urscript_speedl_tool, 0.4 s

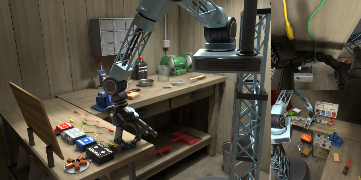R -34 503 961, 23 96 -16, 72 -5 69, 5, tips 0 -17 158, 30 118 162, 0 11 160, -30 119 162. Base. Camera 510, -1 25 97, 100 4 0

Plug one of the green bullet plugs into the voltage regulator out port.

speedl(in_tool([0.044, -0.009, -0.081, -0.05, 0.23, -0.32]), a=5)
rq_move(255)
set_thumb([0.000, 0.003, -0.002])
set_index([0.000, -0.012, 0.010])
set_middle([0.000, -0.006, -0.002])
set_ring([0.000, -0.008, 0.006])
set_base([0.000, 0.000, 0.000])
